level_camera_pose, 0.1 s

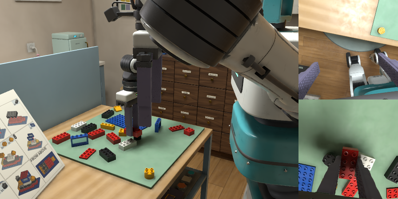R -62 450 933, 0 100 -1, -55 -1 -83, 31. L 4 209 549, 0 100 0, 18 0 98, 128. Base. Camera 1354, 0 33 94, 100 0 0
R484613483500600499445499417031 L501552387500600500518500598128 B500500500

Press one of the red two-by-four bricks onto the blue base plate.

R482613496500600500443500418021
